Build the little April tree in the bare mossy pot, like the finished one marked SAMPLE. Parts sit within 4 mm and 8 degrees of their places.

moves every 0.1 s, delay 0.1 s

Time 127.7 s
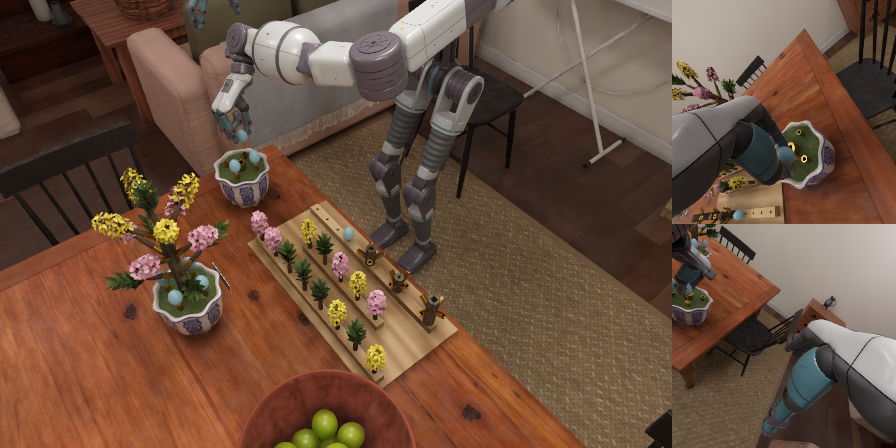C548 R399683636500600500425500433119t521486652i530630654m506630655e470659751 L424720532522596485562498579014t521467653i523422655m509445583e517642492

L499507498500500502500
L500508498500500502500e501501499
L500506499
L500505500
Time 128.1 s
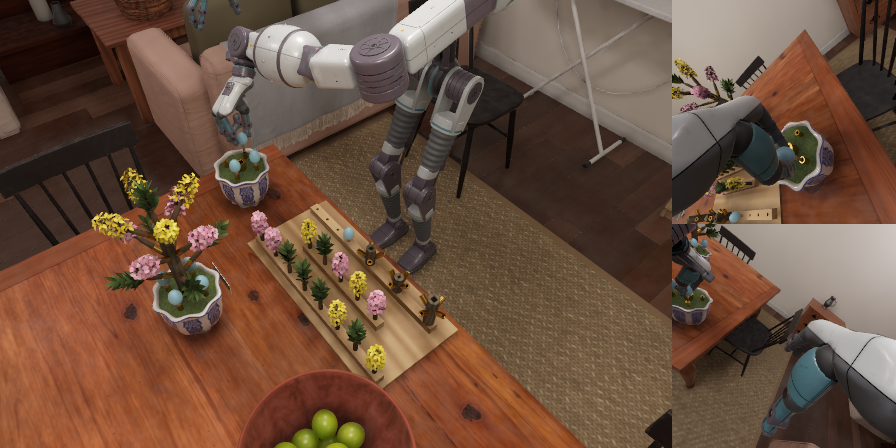C548 R399683635500600500425500433119t521486652i530630654m506630655e470659751 L423722532520597485562500579014t521467653i523422655m509445583e518643492

L500506501
L500507500
L500508500
L500508500
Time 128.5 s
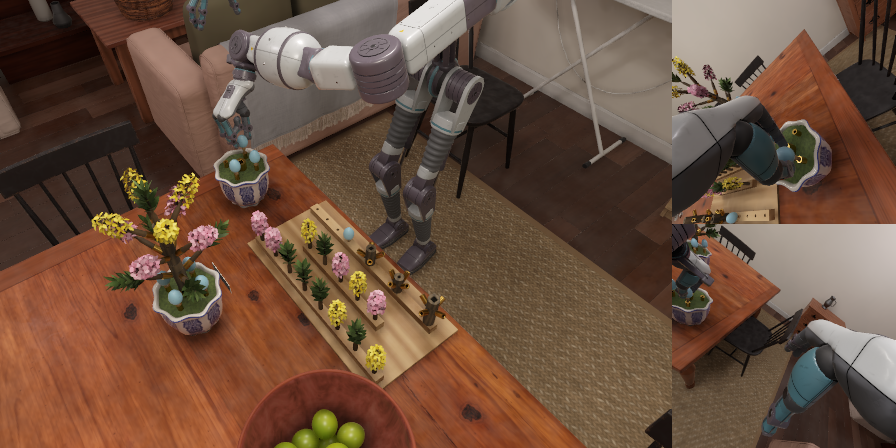C548 R399683636500600500425500433119t521486652i530630654m506630655e470659751 L423725532520597485562500579014t521467653i523422655m509445583e518645492

L500507500
L500505500
hold
hold
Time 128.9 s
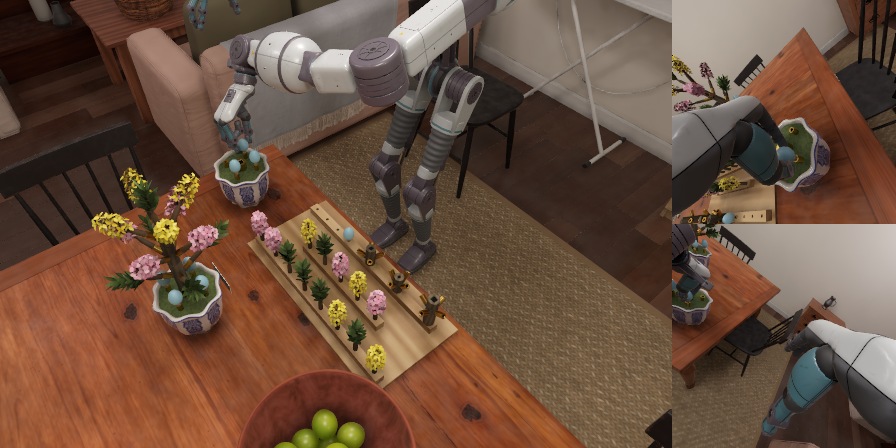C548 R399683636500600500425500433119t521486652i530630654m506630655e470659751 L423727532520597485562500579013t521467653i523422655m509445583e518646493

hold
hold
Lt500497500i500504499
Lt500499500i500501500
Lt501500500i500499500
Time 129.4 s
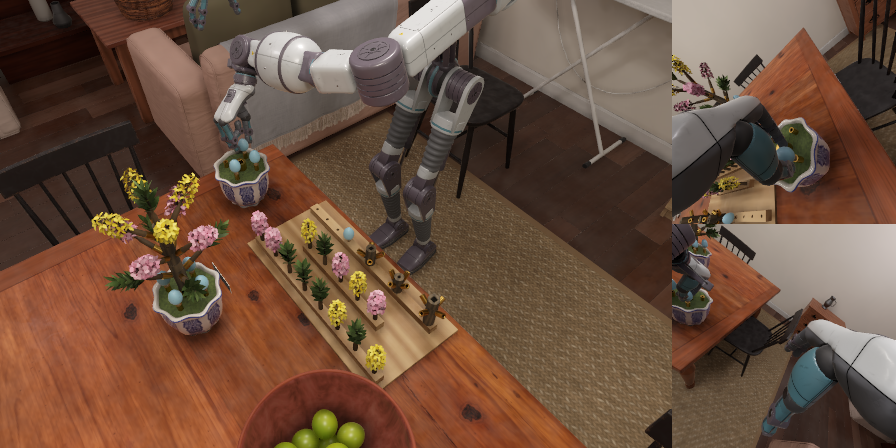C548 R399683636500600500425500433119t521486652i530630654m506630655e470659751 L423727532520597485562500579014t521468653i523422655m509445583e518646493

Lt500501500
Li500499500
Lt500501500i500499500
Lt500503500i499497500
Lt500506499i499493499m500500503
Lt500504500m500501506
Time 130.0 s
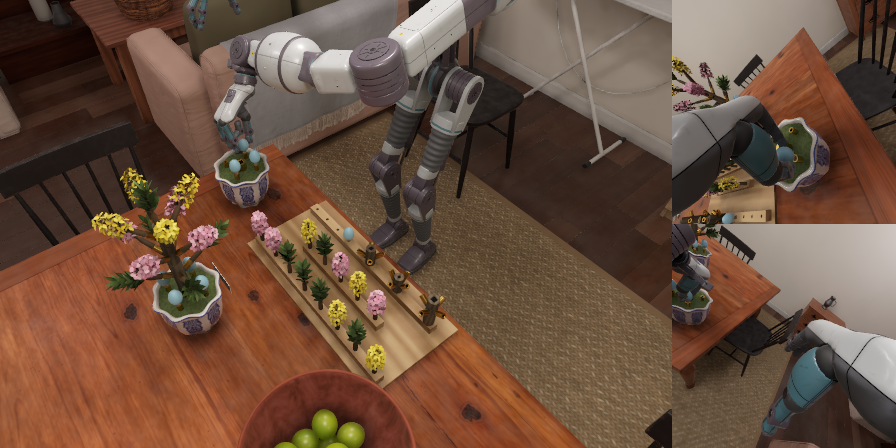C548 R399683636500600500425500433119t521486652i530630654m506630655e470659751 L423728532520597485562500579019t521471653i523418655m509445583e518646493

Lt500501500m500500506
L500498500t500501500i499497500m499500506
L501486500i499497500m499500503
L504475497t501500500i500498500m500500503e503485493
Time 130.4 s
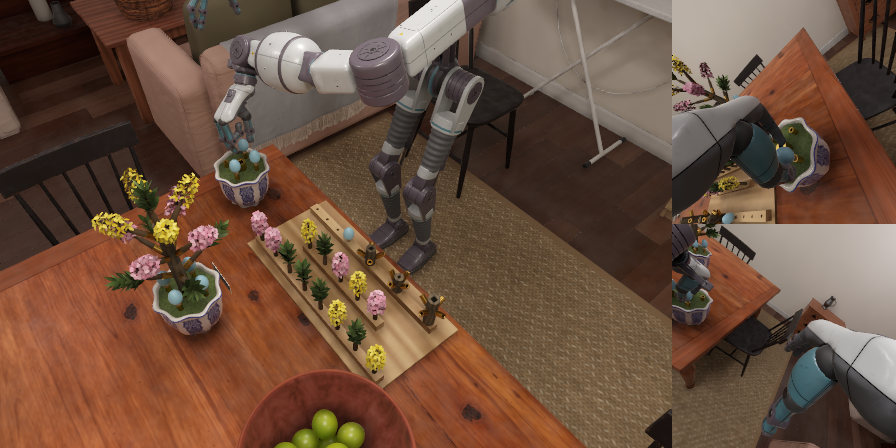C548 R399683636500600500425500433119t521486652i530630654m506630655e470659751 L423727532520597485562500579024t521474653i522412655m509446591e518645492

L516474486t500499500e514482482
L530482474e527486472
L539491467e536491467
L541495464e539493467
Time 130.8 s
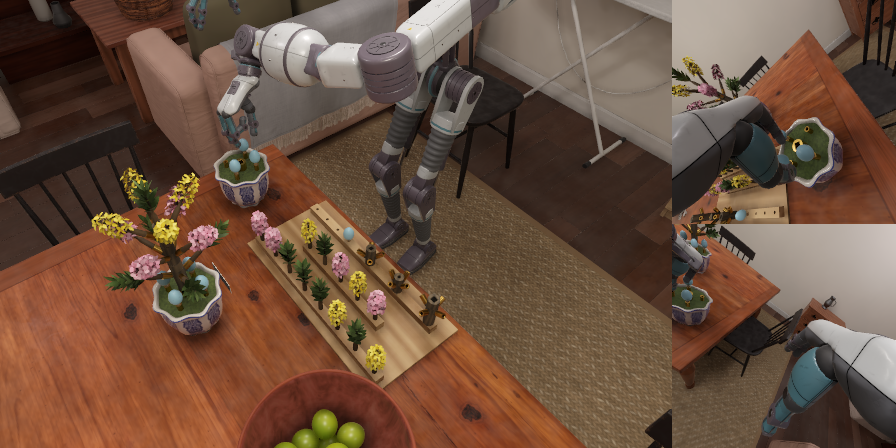C548 R399683636500600500425499433119t521486652i530630654m506630655e470659751 L432717525519597485562500579025t521473653i522410655m509446593e528639482

L542500464e541495469
L541503465500499499500e543496472
L540503466e544496475
L541505466e545497476
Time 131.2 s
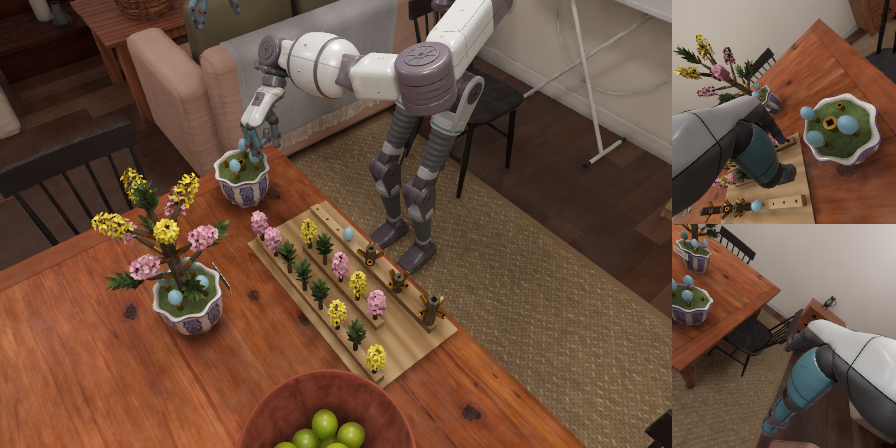C548 R399683635500600500425499433119t521486652i530630654m506630655e470659751 L450717510519597485561501579025t521473653i522410655m509446593e547637470

L542509466e546499478
L541509465e547498480
L540508465e548497483
L541512466e549500485
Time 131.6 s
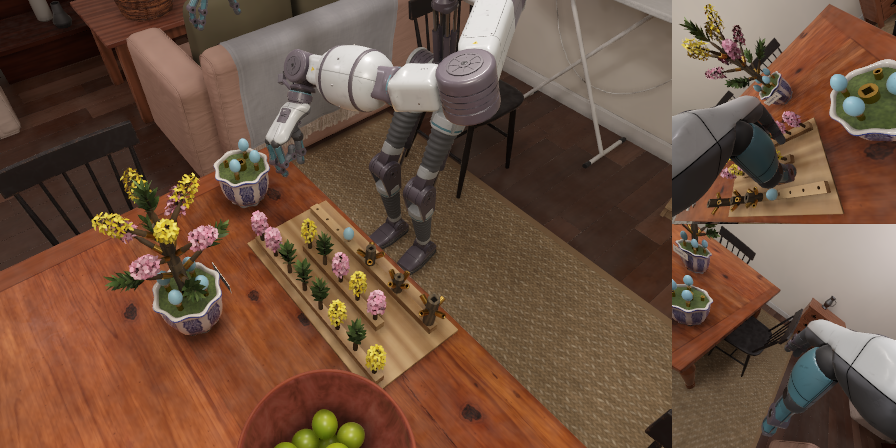C548 R399683635500600500425499433119t521486652i530630654m506630655e470659751 L468720496519597485561500579025t521473653i522410655m509446593e568636461

L540513466e549500488
L539516467e548501490
L539518468e547501493
L538522469e545504495
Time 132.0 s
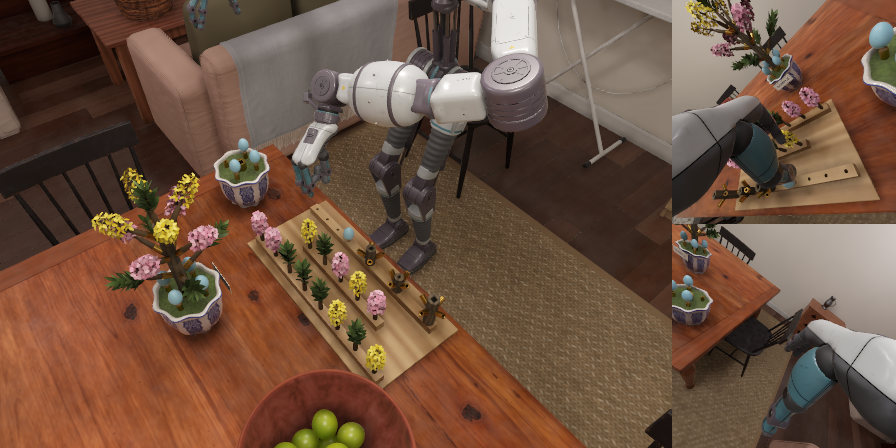C548 R399683636500600500425499433119t521486652i530630654m506630655e470659751 L485726482520597485561500579025t521473653i522410655m509446593e589637457

L534524470e540505498
L530529475e532508499
L520528483499500500500e519508501
L511525491e508509501
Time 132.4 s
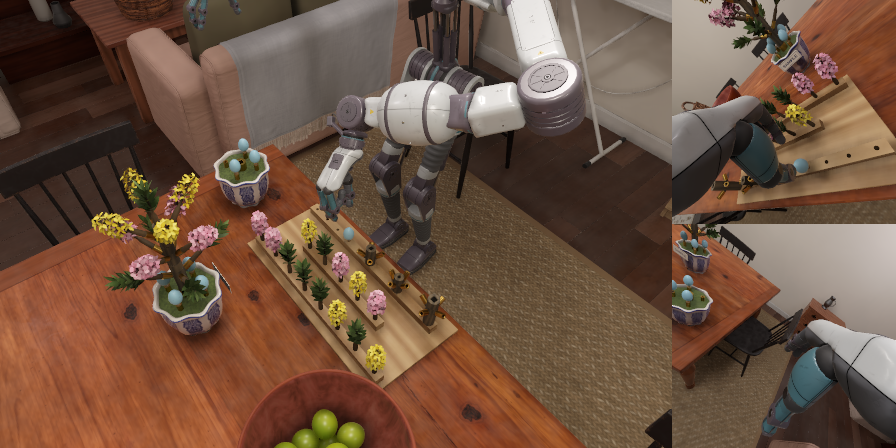C548 R399683636500600500425499433119t521486652i530630654m506630655e470659751 L499738470520597485561500579025t521473653i522410655m509446593e602639457

L503513496
L502507500
hold
hold
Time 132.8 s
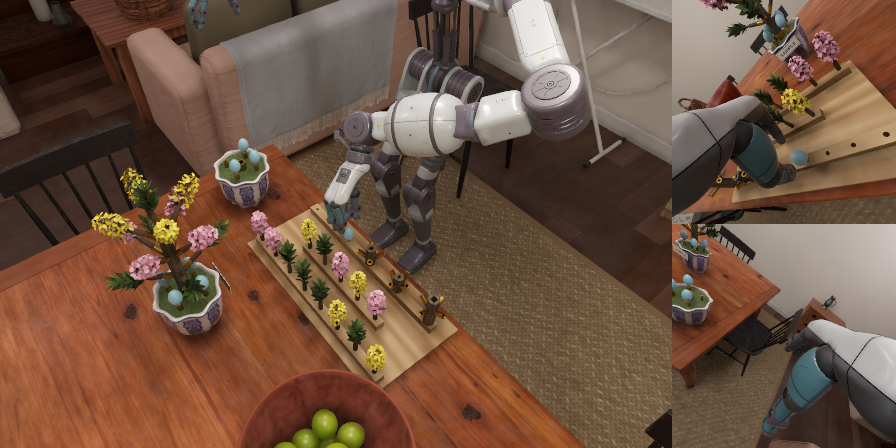C548 R399683636500600500425500433119t521486652i530630654m506630655e470659751 L501743469520597484561501579025t521473653i522410655m509446593e603641457

L500513500
L500525500501500501500
L500528500
L500521500e494508502
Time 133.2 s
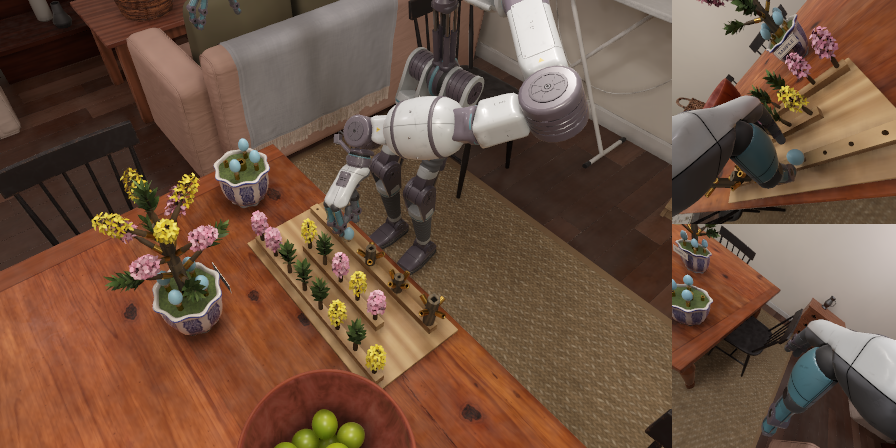C548 R399683636500600500425500433119t521486652i530630654m506630655e470659751 L501749469519597485561500579025t521473653i522410655m509446593e602645458

L500512500500500500500
hold
hold
Lt500499500i500501500
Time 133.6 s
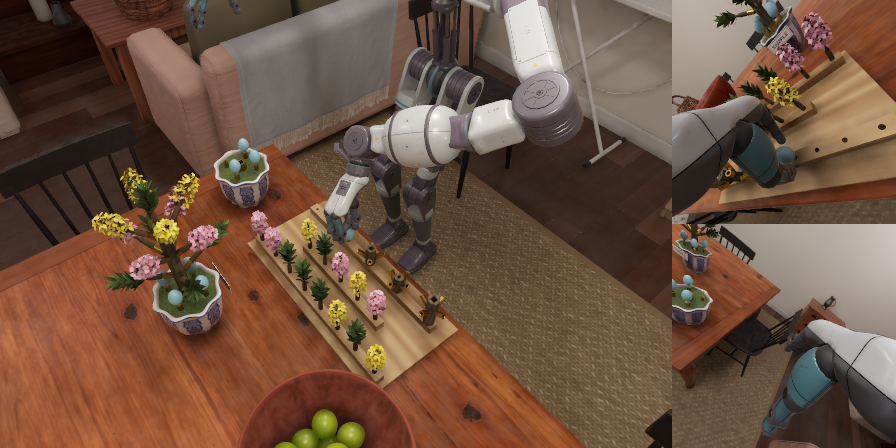C548 R399683636500600500425500433119t521486652i530630654m506630655e470659751 L501754469519597485561500579025t521473653i522410655m509446593e600646458

Lt500496500i500505500
L500501500
Lt500496500i500505500
Lt500497500i501505500
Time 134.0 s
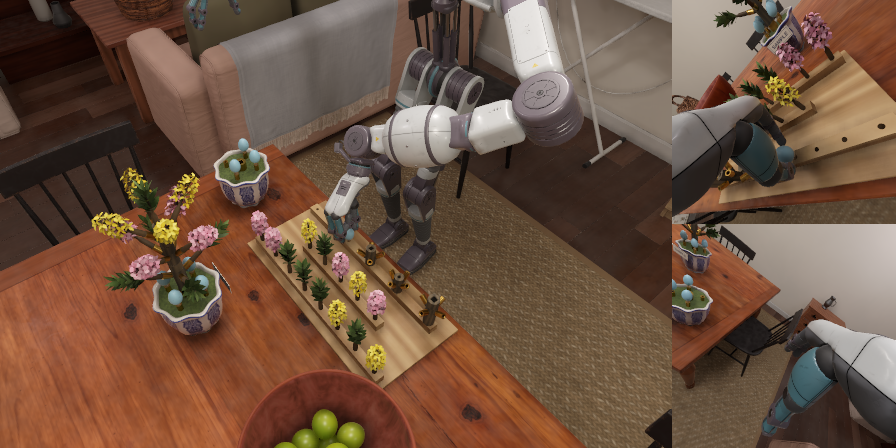C548 R399683636500600500425500433119t521486652i530630654m506630655e470659751 L501754469519597485561500579018t521469653i523415655m509446593e600646458

Lt500497500i501505500
Lt500497500i501505500
Lt500496500i500505500
Lt500499500i500502500
Lt500497499i500504499m500500497
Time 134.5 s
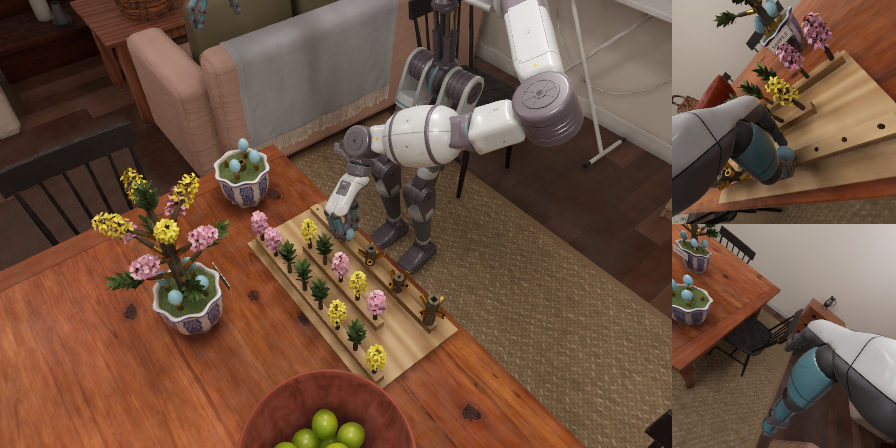C548 R399683636500600500425500433119t521486652i530630654m506630655e470659751 L501754469519597485561500579014t521467653i523420655m509446593e600646458

L500500500m500501496
Lt501494499i501506499m500500496
Lm500500496
Lt500494499m500500496
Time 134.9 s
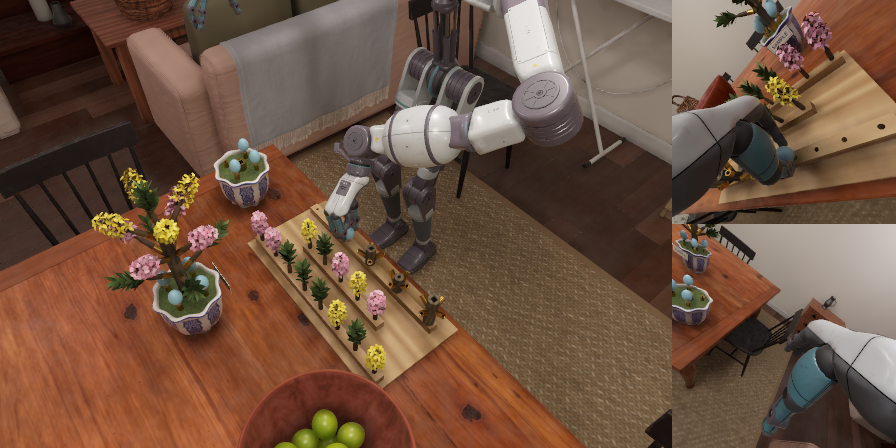C548 R399683636500600500425500433119t521486652i530630654m506630655e470659751 L501754469519597485561500579013t522467653i523421655m509446588e600646458

Lm500500496
L500498500
L500488500
L499476501
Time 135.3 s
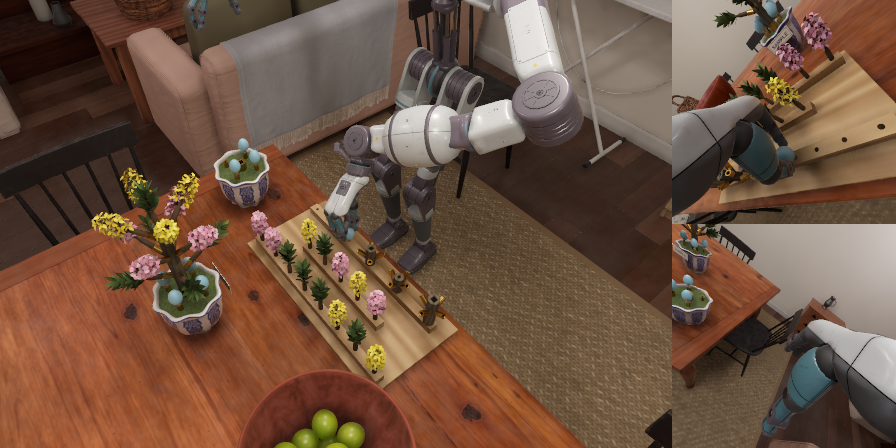C548 R399683636500600500425500433119t521486652i530630654m506630655e470659751 L501753469519597485561500579013t521466653i523421655m509446584e601645458

L491467506
L481464512e484486498
L470465519e470486499
L463468522e462489501
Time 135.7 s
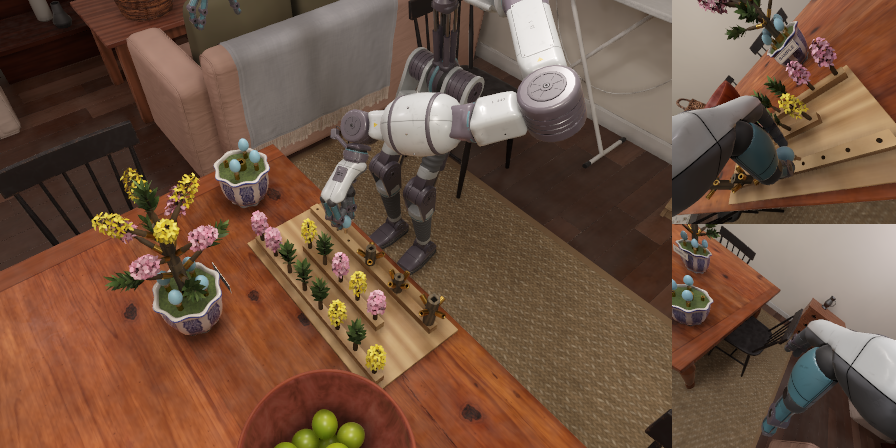C548 R399683636499600500425500433119t521486652i530630654m506630655e470659751 L496739472519597485561500579013t521466653i523421655m509446584e596640457

L459470524500500499500e457492504
L459472525e455493506
L459473526500500499500e454493508
L459475526e454493510
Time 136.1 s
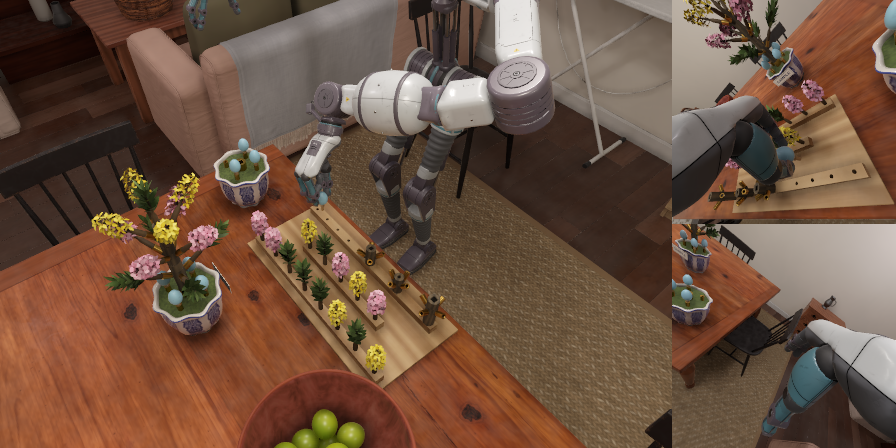C548 R399683636500600500425500433119t521486652i530630654m506630655e470659751 L478727482520597485561500579013t521466653i523421655m509446584e578636459

L457475526e454493512
L457478527e454493514
L456479527e454494516
L456480526e454494518
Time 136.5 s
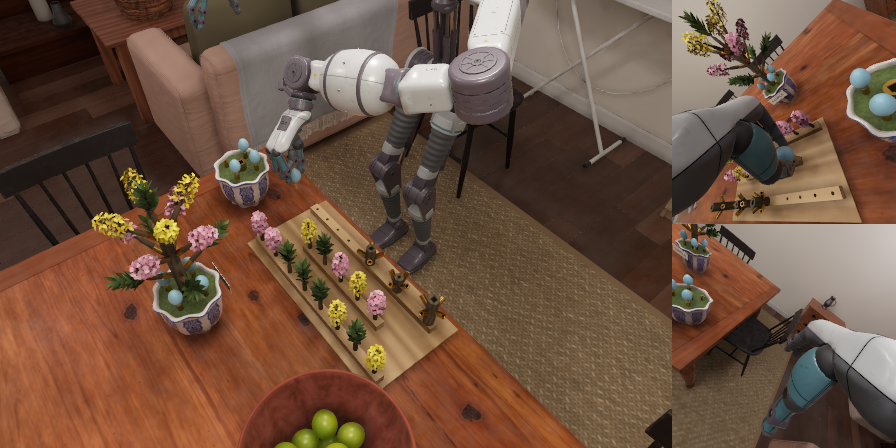C548 R399683636500600500425500433119t521486652i530630654m506630655e470659751 L460717493520597485561499579013t521466653i523421655m509446584e558633465

L456482527500500500500e454495521
L455484528e455496524
L454484528e455496526
L454488528e456498528
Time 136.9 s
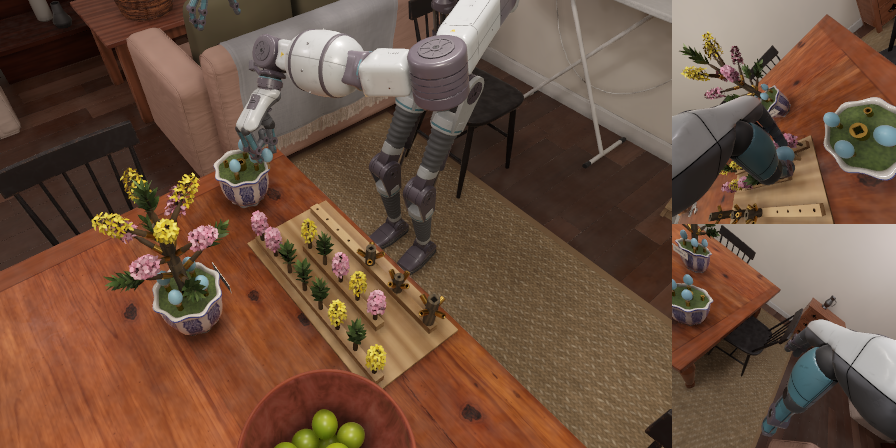C548 R399683635499600500425500433119t521486652i530630654m506630655e470659751 L441709505521597485561499579013t521466653i523421655m509446584e538631474

L454495529e457501531
L453498528500500500500e459503534
L456509526e462508535
L462520524t502495499m500499499e467514533
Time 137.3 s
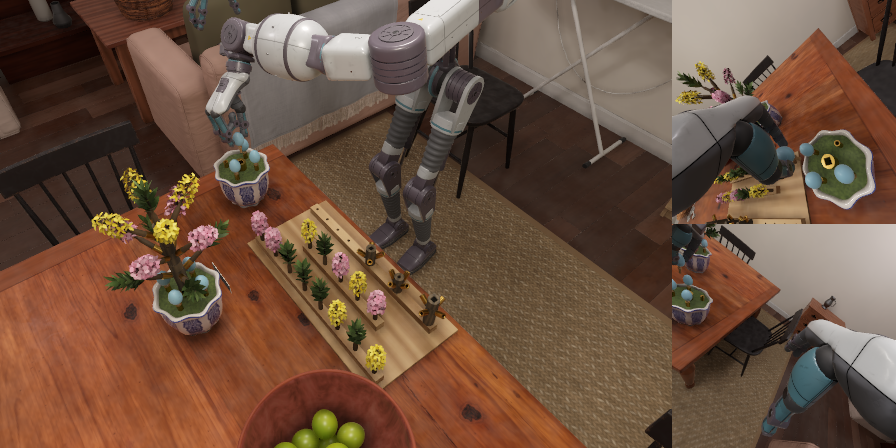C548 R399683636499600500425500433119t521486652i530630654m506630655e470659751 L421707516522597486561498579013t521466653i523421655m509446584e520633488

L475526516e478516524
L487526508e489515514
L495520502
L499513501
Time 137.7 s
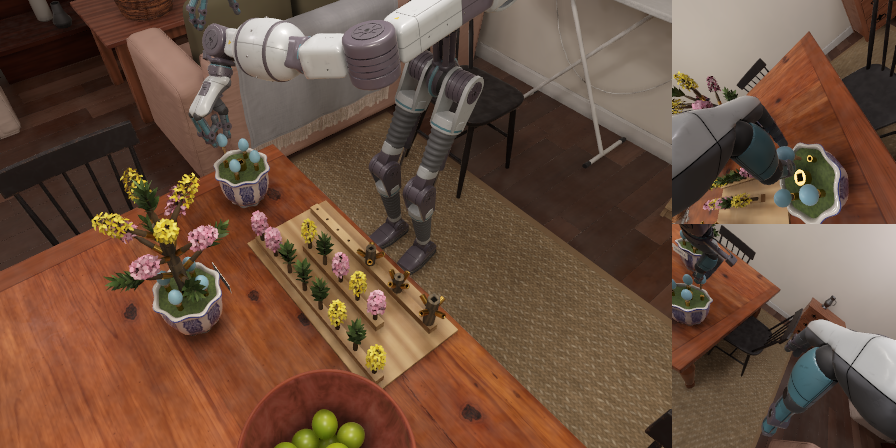C548 R399683636500600500425500433119t521486652i530630654m506630655e470659751 L411717522522596486561498579013t522466653i523421655m509445583e513639496

hold
L501503499
hold
hold
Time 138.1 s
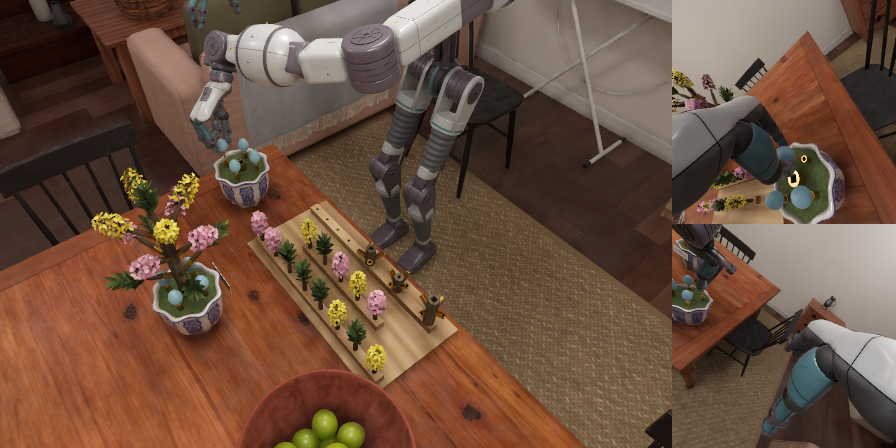C548 R399683636500600500425499433119t521486652i530630654m506630655e470659751 L411719522521597486561498579013t522466653i523421655m509445583e513640496

L500504499
L499508499500500501500
L500509500
L500506500
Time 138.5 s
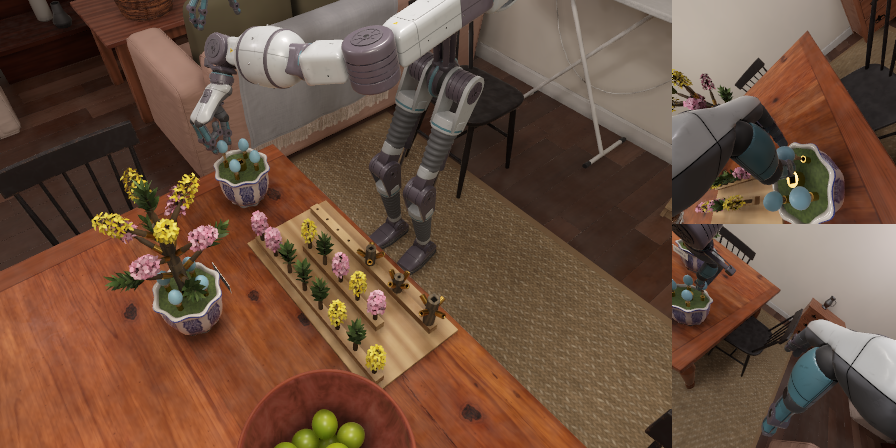C548 R399683636500600500425500433119t521486652i530630654m506630655e470659751 L411722522521597486561499579013t522466653i523421655m509445583e514641496

L500505500
L500506500
L500507500
L500508500
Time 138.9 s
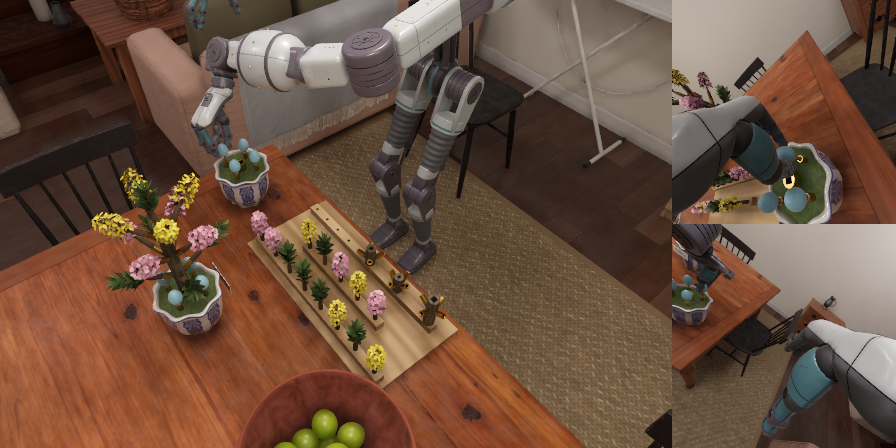C548 R399683636500600500425500433119t521486652i530630654m506630655e470659751 L411724522521597486561499579013t522466653i523421655m509445583e514643496

L500508500
L500507500
L500504500
Lt500495499
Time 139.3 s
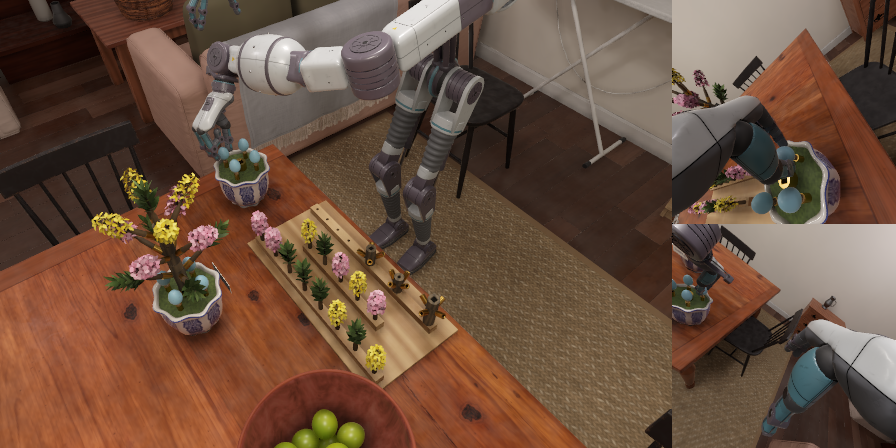C548 R399683636500600500425500433119t521486652i530630654m506630655e470659751 L411727522521597485561499579013t522466653i523421655m509445583e514645497

hold
hold
Lt500498500i500503499
Lt501500500i500501500
Lt500501500i500499500
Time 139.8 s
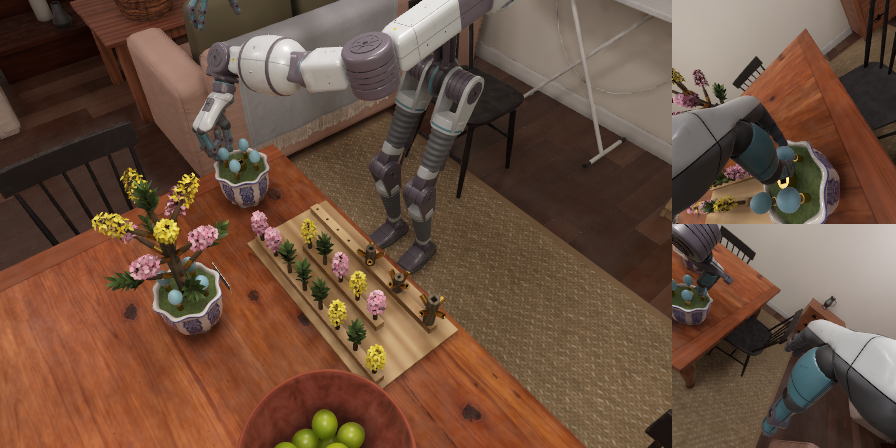C548 R399683636500600500425500433119t521486652i530630654m506630655e470659751 L411727522521597485561499579014t522467653i523421655m509445583e514645497

Li500499500
Lt500501500i500499500
Lt500501500i500499500
Lt500505500i499495500m500500501
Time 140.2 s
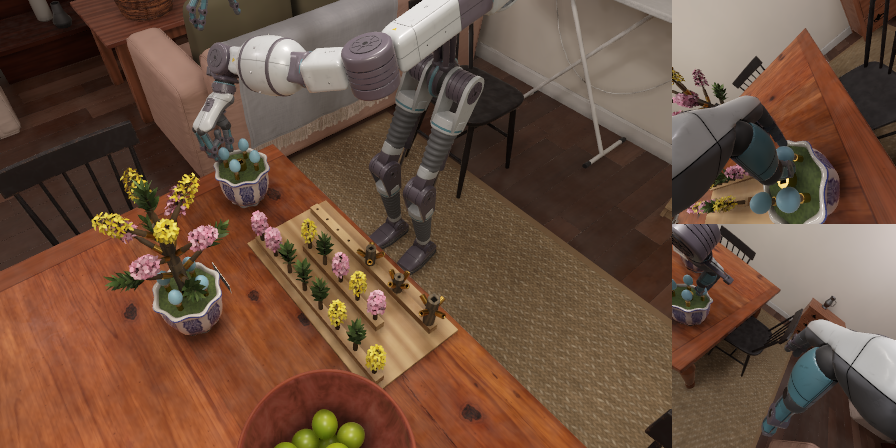C548 R399683636500600500425500433119t521486652i530630654m506630655e470659751 L411728522521597485561499579016t522468653i523419655m509445583e514645497

Lt500506500i499493499m500500503
Lt500503500i499495499m500499504
Lm499499504
L501493499t500501500i500498500m500500503e500492499
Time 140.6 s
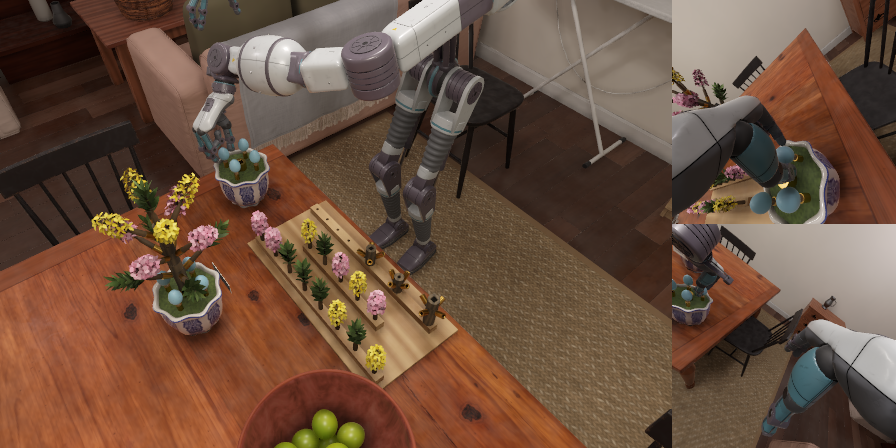C548 R399683636500600500425500433119t521486652i530630654m506630655e470659751 L411728522521597485561499579024t522473653i522413655m509444586e514645497

L502480498t500505500i500495500m500500503
L511472489500499501500t500506500i499494500m500500503
L527478478500498501500t500504500
L538485467500497501500m500501503e534489464
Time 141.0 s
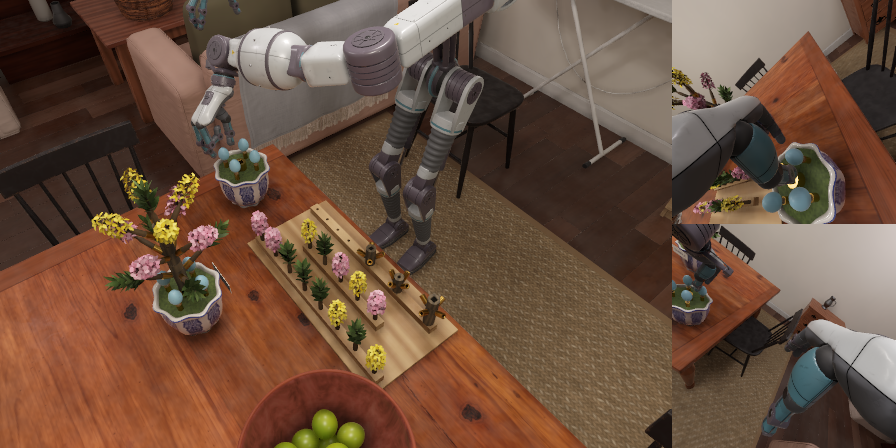C548 R399683636500600500425500433119t521486652i530630654m506630655e470659751 L414719519520597485560500580031t522478653i522407655m509444590e519639490

L542489462501496501500m500501502e539489463
L543492461501496501500e542491464
L543495462501496501500e544494467
L542495463501496501500e545495470
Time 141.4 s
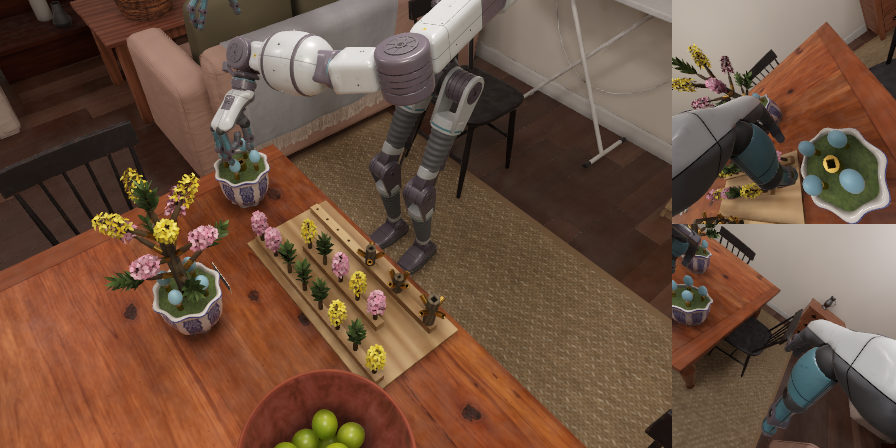C548 R399683635500600500425500433119t521486652i530630654m506630655e470659751 L432715504518598487556501583032t521478653i521406655m509445593e537636475

L542495463501495501500e546495472
L543498463501495501500e547496475
L543499462501495502500e549497477
L543497462501495502500e550496480
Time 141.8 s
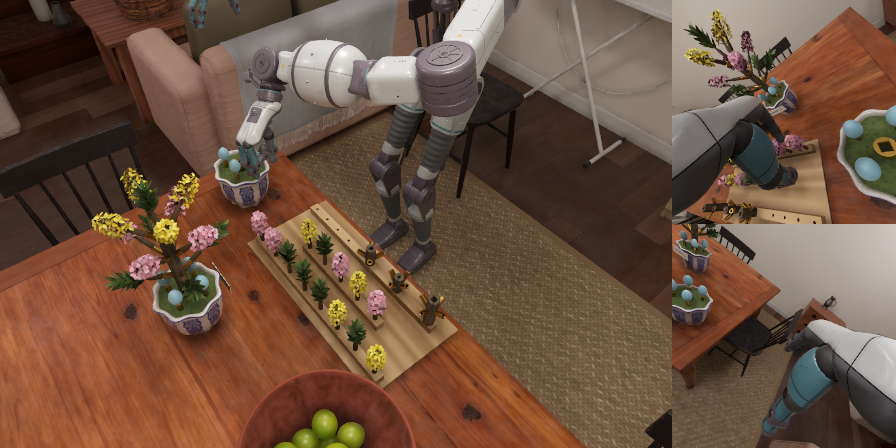C548 R399683636500600500425499433119t521486652i530630654m506630655e470659751 L450713489516598489551501586032t521478653i521406655m509445593e558634464

L544500462501495501500e550497482
L542499462501495502500e551497485
L542500463501494502500e552497487
L543500463501494502500e552497490
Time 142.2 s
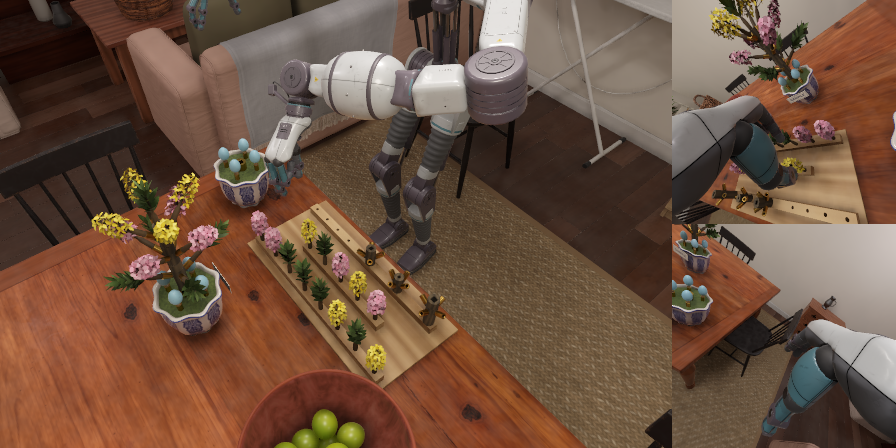C548 R399683636500600500425499433119t521486652i530630654m506630655e470659751 L469713473513599492544502590032t521478653i521406655m509445593e580632458

L543501463501495502500e552497492
L543501462501495502500e552497495
L542502463501495502500e552498498
L542502463501494502500e551498500
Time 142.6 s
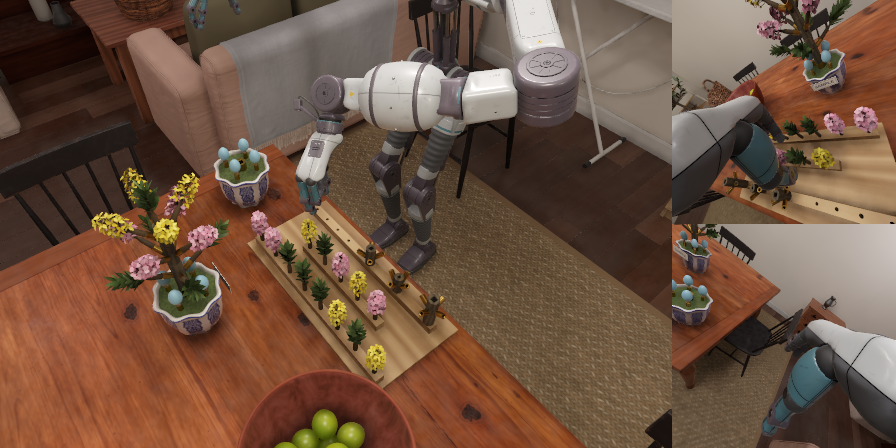C548 R399683636500600500425499433119t521486652i530630654m506630655e470659751 L487713457510599494537502593032t521478653i521406655m509445593e603631456

L543503463501494502500e550497502
L543504463501495503500e549497504
L542503462501495503500e548497506
L543504463501495502500e545498508
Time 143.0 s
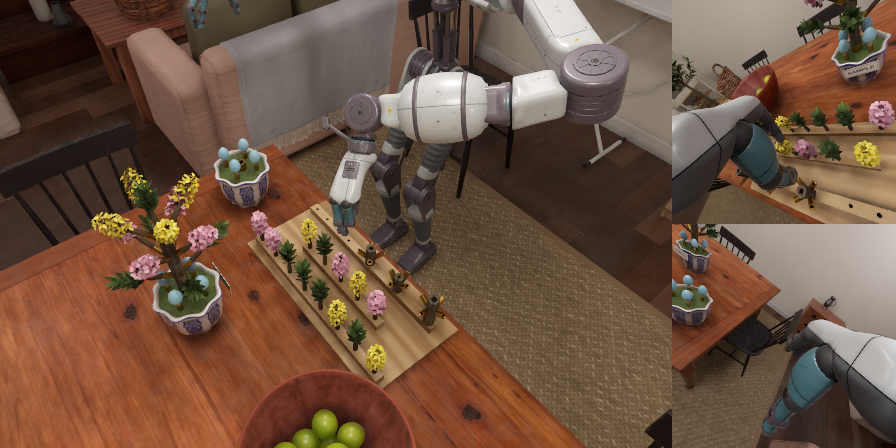C548 R399683636500600500425499433119t521486652i530630654m506630655e470659751 L506715442506600496529502596032t521478653i521406655m509445593e624630458

L543505463501495502500e542498509
L542506463500495502500e540497510
L542509463500496502500e537498511
L542509463500496502500e535498512
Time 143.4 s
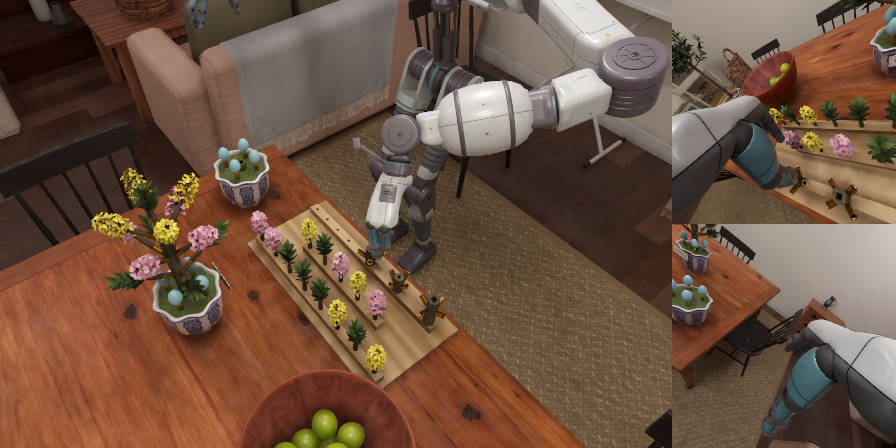C548 R399683636500600500425499433119t521486652i530630654m506630655e470659751 L524717426504600497522502597032t521478653i521406655m509445593e641629463

L543512463501496502500e532500512
L541515465501496502500e528501511
L538517466500496502500e522500509
L531520473500497502500e514500506
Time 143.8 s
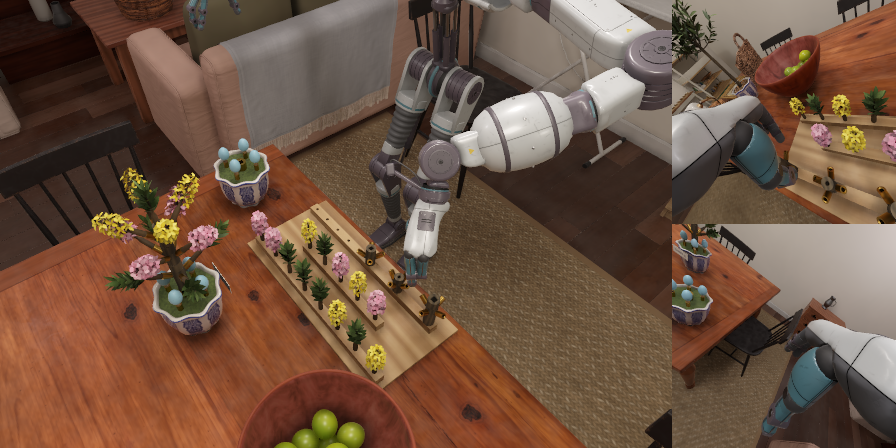C548 R399683636500600500425499433119t521486652i530630654m506630655e470659751 L542723411501600499517501599032t521478653i521406655m509445593e652629467

L521521482500498501500
L511517490499498501500
L504509496
hold
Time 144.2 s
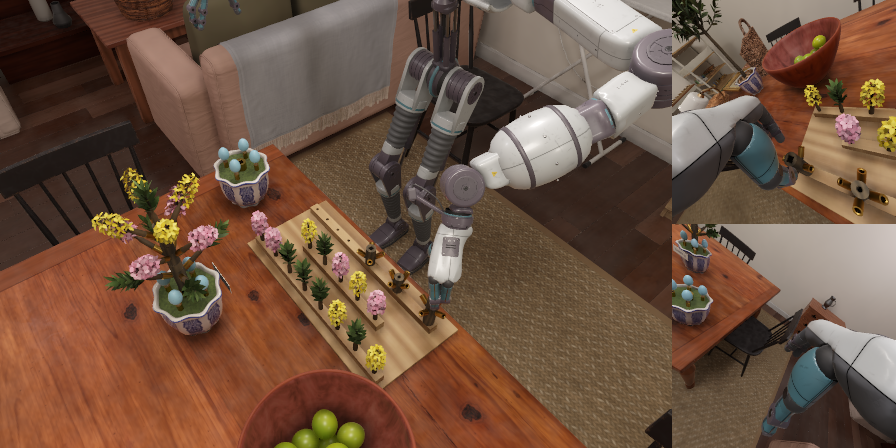C548 R399683636500600500425500433119t521486652i530630654m506630655e470659751 L550730404499600499514501599032t521478653i521406655m509445593e654630468

hold
hold
L500511501501500500500
L501522501
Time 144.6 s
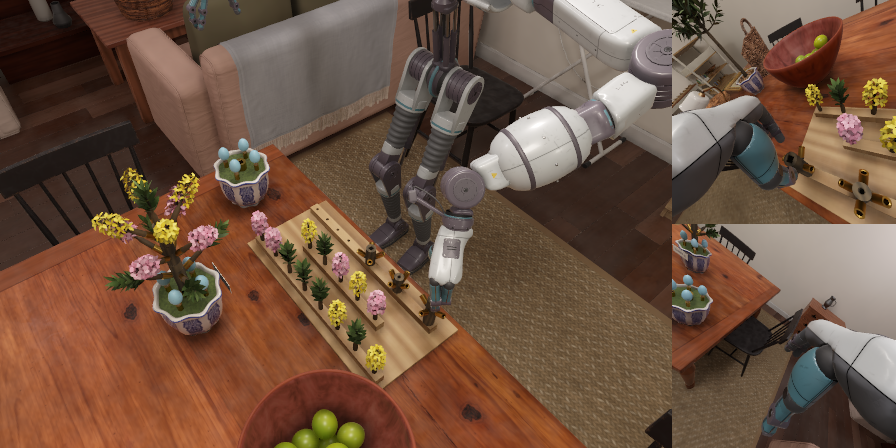C548 R399683636500600500425499433119t521486652i530630654m506630655e470659751 L550730405499600498514502599032t521478653i521406655m509445593e653630468

L501528500
L500526500
L500522501
L500517500
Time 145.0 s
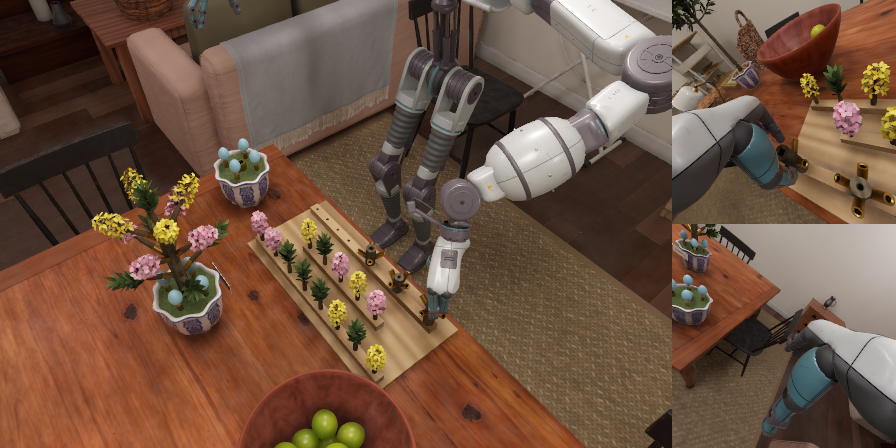C548 R399683635500600500425500433119t521486652i530630654m506630655e470659751 L550742405499600500514501599032t521478653i521406655m509445593e650634467

L500509500
hold
Lt500498500i500501500
L500503500t500495500i501505500
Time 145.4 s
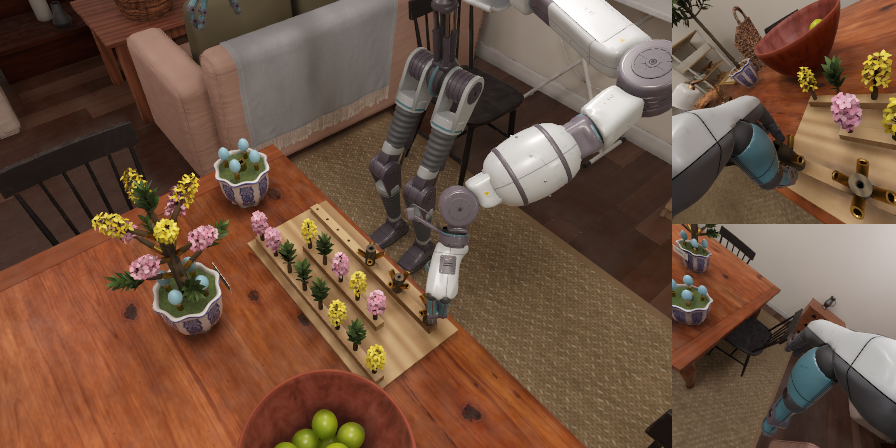C548 R399683636500600500425500433119t521486652i530630654m506630655e470659751 L550744405499600499514501599032t522478653i521406655m509446591e649635466

Lt500495500
Lt500495500i501505500
L500503501t500496500i500504500
Lt500496500i500504500
